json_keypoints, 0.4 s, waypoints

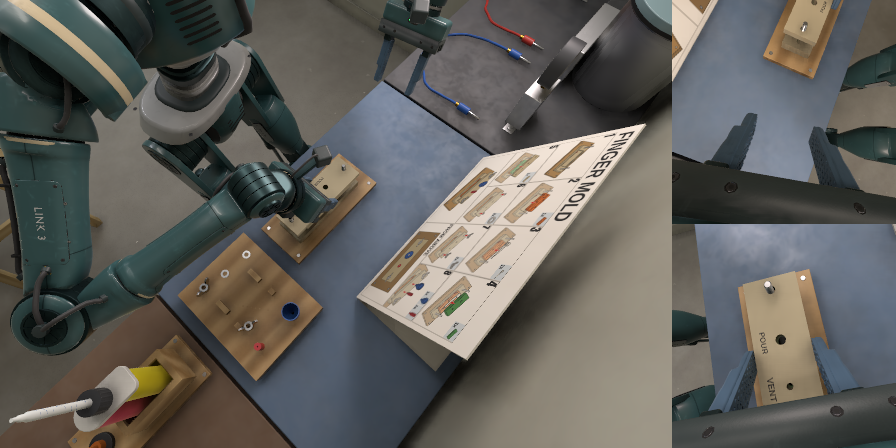R 331 -123 72, 14 49 -86, 96 -28 0, 58. L 376 120 149, -5 -49 -87, -100 10 0, 56. Base. Camera 496 -355 672, -17 30 -94, 90 44 -2
{"right": {"points": [314.4, -182.7, 174.8, 293.9, -112.5, 72.1, 368.6, -134.2, 71.7]}, "left": {"points": [381.5, 179.9, 253.5, 337.6, 124.2, 149.4, 413.6, 116.7, 149.4]}, "base": [0.0, 0.0, 0.000]}

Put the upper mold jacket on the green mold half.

{"right": {"points": [314.8, -182.0, 176.2, 288.2, -110.6, 73.1, 374.4, -135.9, 72.5]}, "left": {"points": [381.1, 178.7, 254.0, 337.0, 124.1, 149.4, 413.0, 115.9, 149.5]}, "base": [-0.4, 0.0, 0.000]}
